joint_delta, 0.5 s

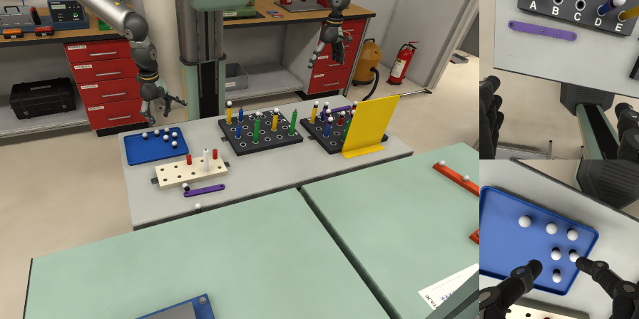R joints 95 79 -122 120 -63 -9 19, 360 -387 952, -2 7 -100, -33 94 7, 38, tips 0 -29 144, 23 102 129, 0 27 147, -23 103 129. L joints 117 61 -130 125 -70 2 -120, 414 317 1053, 0 0 -100, 0 -100 0, 126, tips 0 76 145, 23 -74 147, 0 -74 147, -23 -74 147. Torso joints 877. Base. Camera 1276 -611 1540, -64 40 -65, 50 87 4

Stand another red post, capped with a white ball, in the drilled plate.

R449554479431563496354500t500500500i500500501m500500500r500500500 L499499500498501500499500 B500500500
